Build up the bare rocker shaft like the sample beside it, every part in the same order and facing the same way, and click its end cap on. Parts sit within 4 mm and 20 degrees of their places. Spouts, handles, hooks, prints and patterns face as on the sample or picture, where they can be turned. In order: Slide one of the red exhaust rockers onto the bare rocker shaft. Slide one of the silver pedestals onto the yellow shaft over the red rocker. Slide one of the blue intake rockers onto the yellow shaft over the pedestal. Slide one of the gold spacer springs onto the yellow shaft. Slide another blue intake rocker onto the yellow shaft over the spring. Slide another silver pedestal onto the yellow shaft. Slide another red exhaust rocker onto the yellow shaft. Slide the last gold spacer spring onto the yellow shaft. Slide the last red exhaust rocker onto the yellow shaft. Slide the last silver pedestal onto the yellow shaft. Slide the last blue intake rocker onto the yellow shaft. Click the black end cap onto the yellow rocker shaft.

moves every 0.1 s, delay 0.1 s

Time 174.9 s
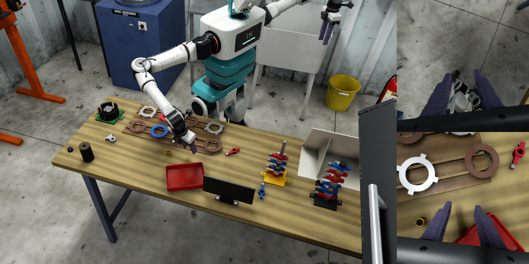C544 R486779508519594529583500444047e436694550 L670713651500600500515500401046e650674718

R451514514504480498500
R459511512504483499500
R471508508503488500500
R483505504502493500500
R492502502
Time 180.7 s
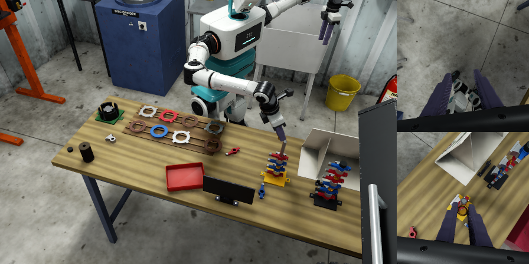C544 R587727478541591509521500402020e497675513 L670713651500600500515500401046e650674718

hold
R505501501
R510502502500500499500
R512503502
R511504502
R508506501
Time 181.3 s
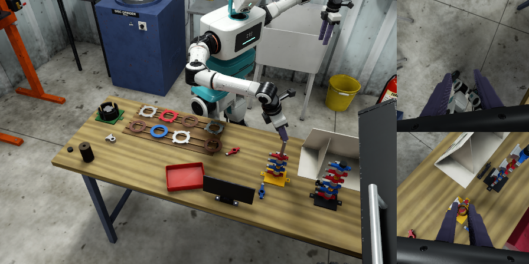C544 R591728479541591509522500402020e500675513 L670713651500600500515500401046e650674718

R505507500
R502507500
R501507500
R500510500
R500515500
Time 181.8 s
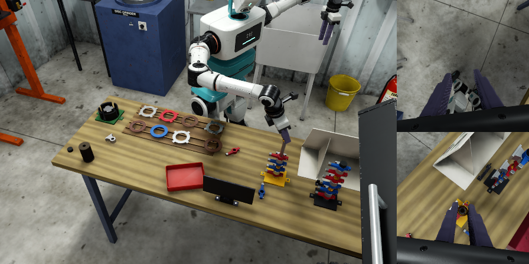C544 R593732479542590509521500402020e501677513 L670713651500600500515500401046e650674718

R500521500
R500527500e499506499
R500534500
R500537500
R499529500
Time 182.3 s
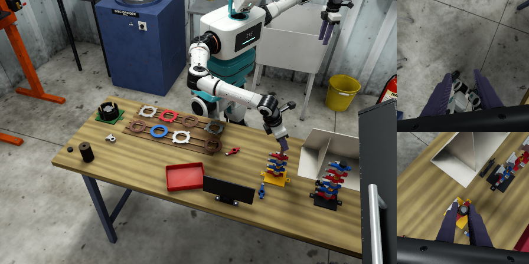C544 R593746479541591509522500402020e501682512 L670713651500600500515500401046e650674718

R499517500
R500509500
R500506500500500500520
hold
hold
